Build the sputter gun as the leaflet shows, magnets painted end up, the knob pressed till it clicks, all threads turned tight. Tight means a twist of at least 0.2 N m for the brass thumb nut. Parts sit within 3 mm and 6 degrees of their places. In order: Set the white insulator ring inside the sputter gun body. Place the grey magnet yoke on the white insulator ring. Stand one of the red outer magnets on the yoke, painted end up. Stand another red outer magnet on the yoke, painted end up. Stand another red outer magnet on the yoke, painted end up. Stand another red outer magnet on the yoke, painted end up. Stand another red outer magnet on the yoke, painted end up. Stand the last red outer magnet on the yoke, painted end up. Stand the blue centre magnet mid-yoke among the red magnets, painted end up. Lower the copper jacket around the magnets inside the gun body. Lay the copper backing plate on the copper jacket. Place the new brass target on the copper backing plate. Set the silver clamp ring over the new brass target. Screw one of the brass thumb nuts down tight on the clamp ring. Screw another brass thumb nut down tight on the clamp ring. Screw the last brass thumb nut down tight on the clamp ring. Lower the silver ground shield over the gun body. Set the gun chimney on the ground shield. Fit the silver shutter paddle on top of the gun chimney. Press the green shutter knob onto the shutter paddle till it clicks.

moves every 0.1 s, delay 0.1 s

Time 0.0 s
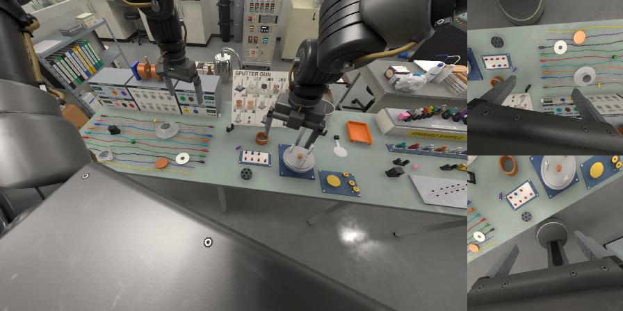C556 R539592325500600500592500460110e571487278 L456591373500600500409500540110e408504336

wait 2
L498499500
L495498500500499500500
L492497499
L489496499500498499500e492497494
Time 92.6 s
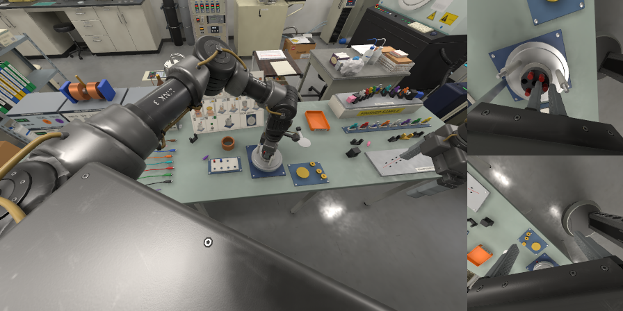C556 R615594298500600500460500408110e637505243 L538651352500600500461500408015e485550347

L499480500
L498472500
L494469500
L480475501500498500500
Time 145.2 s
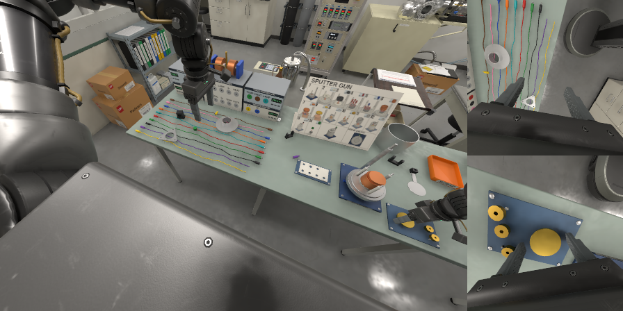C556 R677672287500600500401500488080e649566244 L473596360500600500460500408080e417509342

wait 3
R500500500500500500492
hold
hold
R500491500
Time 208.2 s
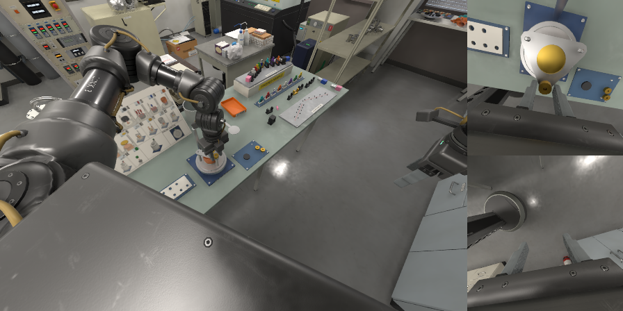C556 R615596298500600500580500561069e640509244 L480642343500600500575500566031e427547355

L500500500500446500500
L500500500500445500500
L500501499500445500500
L500499500500448500500
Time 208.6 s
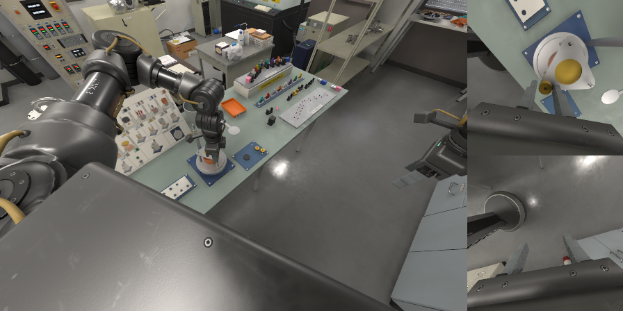C556 R615597298500600500580500561069e640510245 L480644343500600500495500600031e427550355

Re499500500 L500499500500456500500e500500500
L500500500500467500481
L500500500500480500500
L500499500500489500500
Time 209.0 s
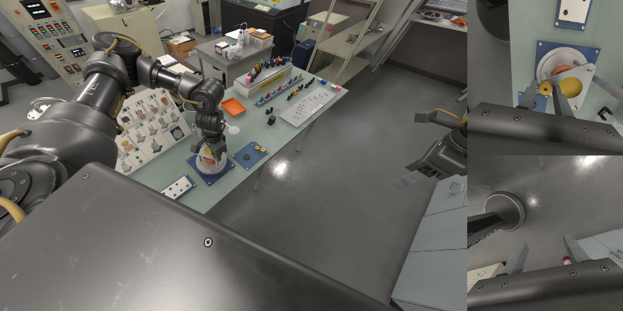C556 R615597298500600500580500561069e640510244 L480643343500600501440499580031e427550355

L501499499500495500500
L501499499500500500500
L501499499500511500500
L501499499500523500500
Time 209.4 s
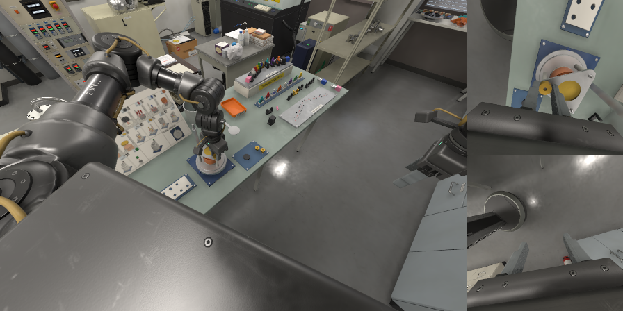C556 R615597298500600500580500561069e640509244 L480643343500600501429499571024e427550355

L500499499500537500500
L500499499500548500500e500495500
L500499499500554500500
L500499499500554500500
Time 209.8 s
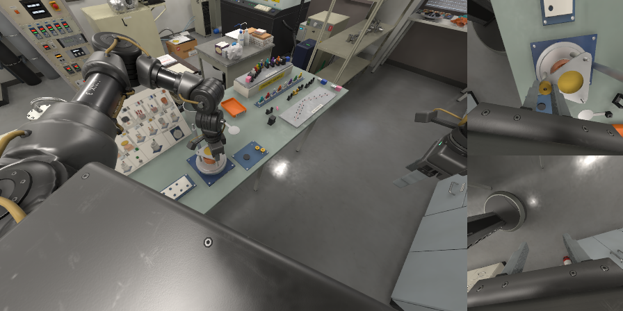C556 R615596298500600500580500561069e640509244 L480643343500600501471499596024e427549355

L500499499500554500500e501495500
L500499499500554500500
L500499500500554501500
L501499500500554501500
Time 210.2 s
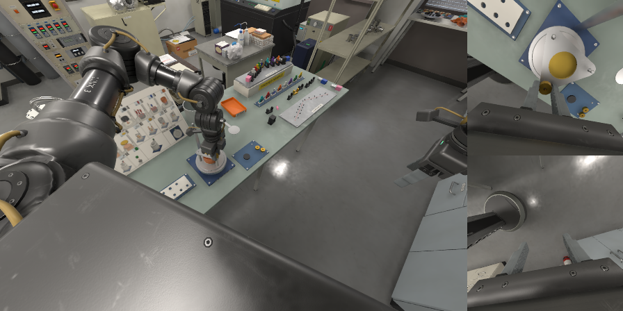C556 R615596298500600500580500561069e639509244 L480642343500600500547499588024e427547355

L501499500500554500500e503495500
L501499500500554500500
L501499500500554500500
L501499500500554500500
